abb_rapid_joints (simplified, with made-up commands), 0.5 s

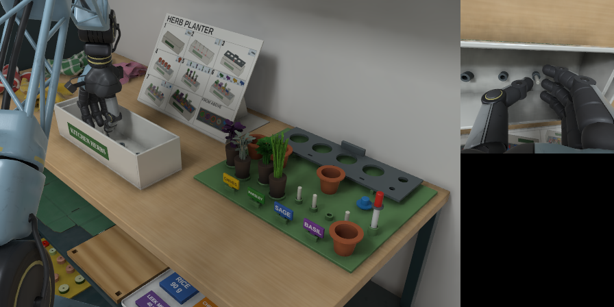R joints -16 47 9 79 -1 49 -41, 810 320 65, 4 12 -99, 45 88 12, 15, tips 0 -20 176, 30 18 178, 0 18 178, -30 18 178. Torso joints 503. Base. Camera -190 -374 662, 81 27 -51, 31 -95 0
MoveAbsJ [-16.0,47.0,8.6,79.1,-1.1,49.4,-40.6], v10, fine, tool0;
g_MoveTo 14.8;
Set_thumb [0.0,-20.0,176.0];
Set_index [30.3,18.1,178.1];
Set_middle [0.0,18.0,178.3];
Set_ring [-30.3,17.8,178.1];
Set_torso [503.4];
Set_base [0.0,0.0,0.0];

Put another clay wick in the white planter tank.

MoveAbsJ [-13.2,39.5,9.4,83.6,-0.6,52.6,-42.4], v200, fine, tool0;
g_MoveTo 15.1;
Set_thumb [0.0,-19.7,175.9];
Set_index [30.3,18.0,178.1];
Set_middle [0.0,17.9,178.3];
Set_ring [-30.3,18.0,178.0];
Set_base [0.1,0.0,0.0];
